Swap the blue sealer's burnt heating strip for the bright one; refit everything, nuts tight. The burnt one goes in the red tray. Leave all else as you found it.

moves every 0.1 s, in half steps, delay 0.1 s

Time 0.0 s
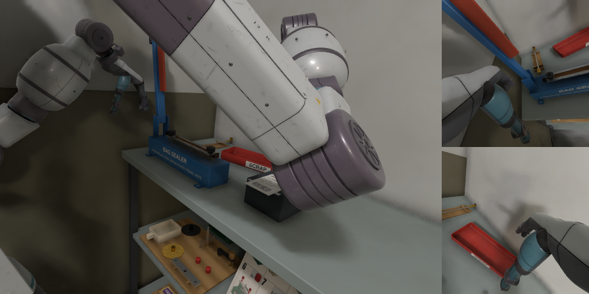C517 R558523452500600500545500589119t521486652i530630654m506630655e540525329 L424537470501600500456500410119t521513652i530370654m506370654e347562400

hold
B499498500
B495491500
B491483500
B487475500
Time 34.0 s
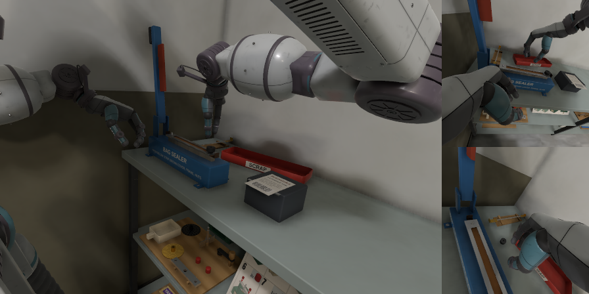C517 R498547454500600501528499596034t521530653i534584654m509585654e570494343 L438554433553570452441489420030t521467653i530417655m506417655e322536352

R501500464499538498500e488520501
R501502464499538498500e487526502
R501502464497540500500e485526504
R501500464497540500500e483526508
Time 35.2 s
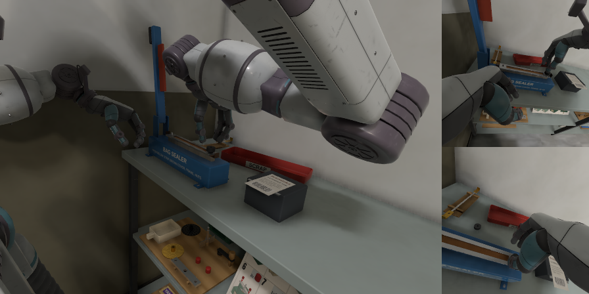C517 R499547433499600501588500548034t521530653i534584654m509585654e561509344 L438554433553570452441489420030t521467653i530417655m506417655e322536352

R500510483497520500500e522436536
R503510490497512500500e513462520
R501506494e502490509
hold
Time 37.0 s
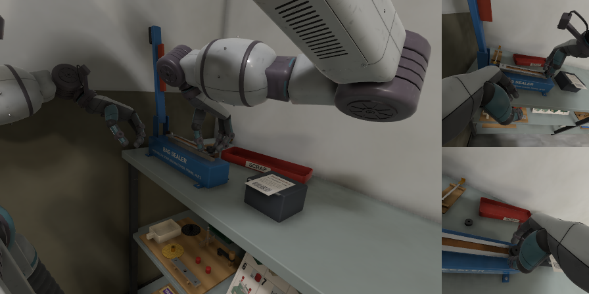C517 R499553431500600500592500538034t521530653i534584654m509585654e565495352 L438554433553570452441489420030t521467653i530417655m506417655e322536352

Rt500504500i500498500m500497500
Rt500507500i500495500m500494500
Rt500510500i500491500m500491500
Rt500504500i500494500m500501500
Rt500503500
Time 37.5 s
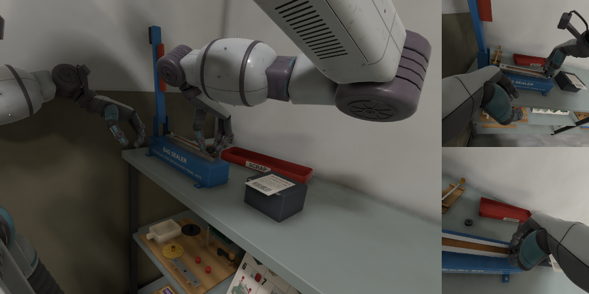C517 R499553431500600500592500538021t521538653i534577654m509582655e565495351 L439554433553570452441489420030t521467653i530417655m506417655e322536352

Rt500503499m499496499
Rt501513496i499495498m499490497
Rt502515495i499494498m499489497
Rt502516495i499492498m500489497
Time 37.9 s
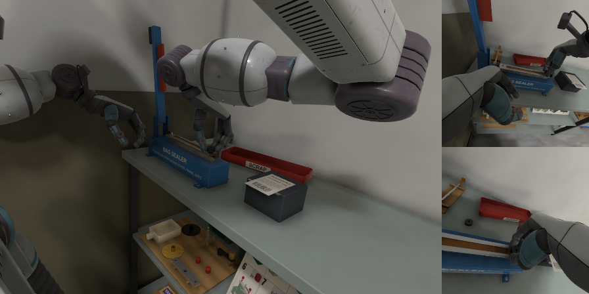C517 R499553431500600500592500538017t522541652i534576654m509580654e565495351 L438554433553570452441489420030t521467653i530417655m506417655e322536352

Rt502517495m500489496
R500500500500486500500
R500500500500460500500
R500500500500438500500t502519494i498493498m499488496e544444462
R500500500501430502500t501519494m499489496
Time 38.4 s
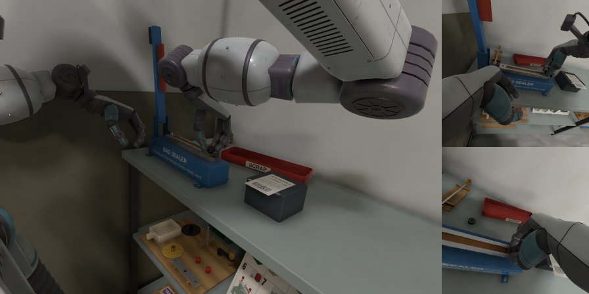C517 R499553431501600500584499554017t522541653i534575654m509580654e570489348 L438554433553570452441489420030t521467653i530417655m506417655e322536352

R500500500500430503500t501522493i498491497m499488496e547440447
R501500502500430503500t501525491i499490496m500487495
R501500502501430502500t501526490i499489496m500486494e539444445
R501500502501430502500i499490496
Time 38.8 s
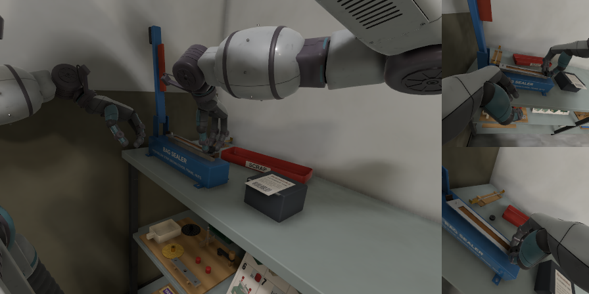C517 R499553430501600499549500587016t522540653i533574653m508579654e578478338 L438554433553570452441489420030t521467653i530417655m506417655e322536352

R500500503501444502500t500513496i499495499m500493498
R501500504500470503500t500500501i499500500m499500500
Rt500499500i499501500m500501500
Ri500501500m500501500
